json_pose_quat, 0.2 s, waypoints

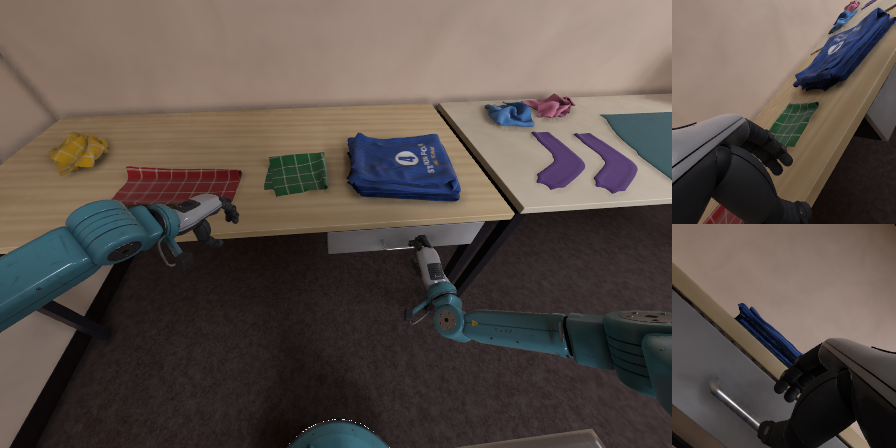R 549 -269 732, 77 -1 -64, 64 -1 77, 34, tips 15 23 124, 21 71 125, 4 72 125. L 539 198 902, 24 -11 -96, -88 40 -26, 43, tips 15 -18 124, 21 -76 126, 4 -76 125. Base. Head -6 49. Camera 158 -8 1330, 66 -7 -75, -10 -99 0
{"right": {"position": [0.549, -0.269, 0.732], "rotation": [0.302, 0.643, 0.637, 0.300], "gripper": 0.034, "thumb": [0.015, 0.023, 0.124], "index": [0.021, 0.071, 0.125], "middle": [0.004, 0.072, 0.125]}, "left": {"position": [0.539, 0.198, 0.902], "rotation": [0.071, -0.534, 0.835, -0.112], "gripper": 0.043, "thumb": [0.015, -0.018, 0.124], "index": [0.021, -0.076, 0.126], "middle": [0.004, -0.076, 0.125]}, "base": [0.000, 0.000, 0.000], "head": [-0.100, 0.849]}

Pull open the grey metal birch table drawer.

{"right": {"position": [0.550, -0.269, 0.731], "rotation": [0.302, 0.644, 0.637, 0.297]}, "left": {"middle": [0.004, -0.075, 0.125]}}
